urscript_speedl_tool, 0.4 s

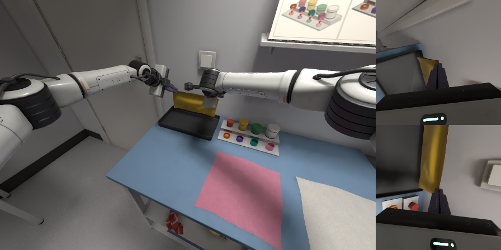R 127 317 583, 23 62 75, 24 -79 57, 2. L -70 316 668, 39 61 69, 24 -79 56, 2. Base. Head 8 40. Camera 478, 0 64 77, 100 0 0

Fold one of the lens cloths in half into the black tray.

speedl(in_tool([-0.005, -0.014, 0.051, 0.00, 0.00, 0.00]), a=5) # right
rq_move(248) # right
speedl(in_tool([0.004, -0.015, 0.046, 0.00, 0.00, 0.00]), a=5) # left
rq_move(248) # left
set_base([0.000, 0.000, 0.000])
set_head([0.00, 0.00])
